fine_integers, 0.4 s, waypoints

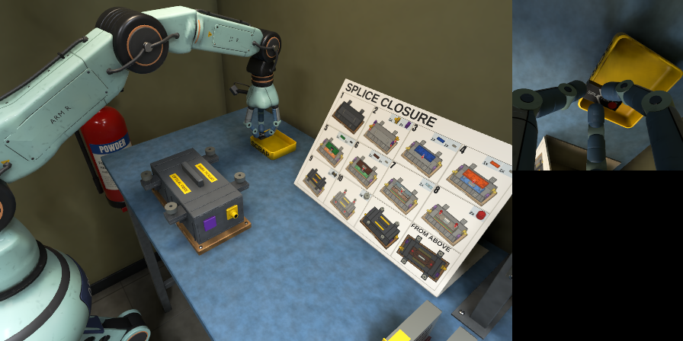R 634 98 77, -1 0 -100, 100 -2 -1, 18, tips 0 -21 146, 13 5 146, -14 6 146. Base. Camera 121 -600 581, 46 66 -60, 81 -59 -2
63391,9813,7745,-22402,-21914,175,1808,0,-2136,14610,1320,535,14574,-1422,623,14641,0,0,0

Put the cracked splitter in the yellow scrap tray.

63686,10194,7254,-22236,-22156,35,304,0,-2135,14612,594,476,14284,-678,499,14351,-9,-7,0
